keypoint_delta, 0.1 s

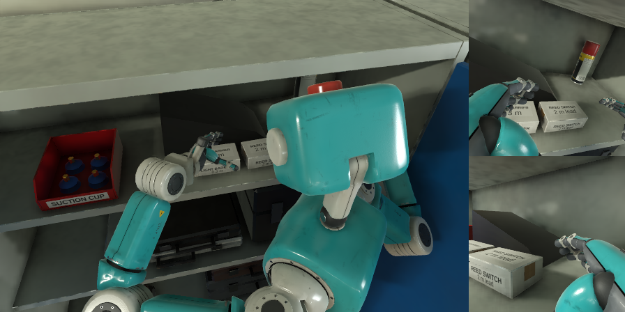R 205 498 611, -89 43 -16, -35 -41 84, 63, tips 10 -20 74, 14 82 75, 3 82 75, -8 83 72, -20 79 59. L -15 381 460, 88 37 29, 31 0 -95, 63, tips 10 20 74, 14 -82 75, 3 -82 75, -8 -83 72, -19 -79 59. Camera 2080, -1 65 76, 100 1 0

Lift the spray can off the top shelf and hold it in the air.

R505494513481495534506493541t500499500i500499500m500500500r500500500l500500500 L500500500t500500500i500500500m500500500r500500500l500498499
